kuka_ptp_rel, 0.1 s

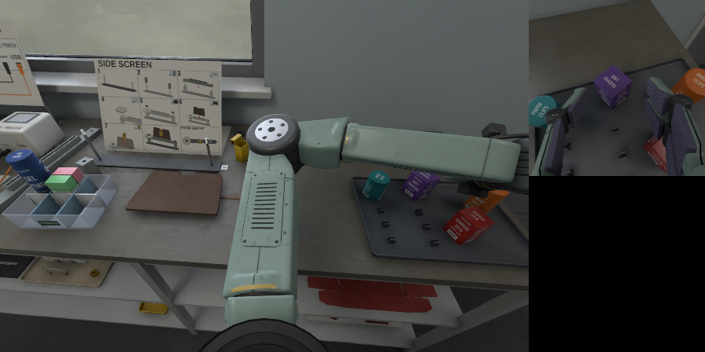R joints -2 98 77 116 126 99 -86, 629 -423 145, 69 -27 -67, -37 -93 -1, 69. Torso joints 555. Base. Head 0 44. Camera 238 0 509, 72 0 -69, 0 -100 0

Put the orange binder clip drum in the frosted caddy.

PTP_REL {A1 3.54, A2 0.37, A3 0.73, A4 -3.54, A5 0.21, A6 -0.47, A7 0.36}
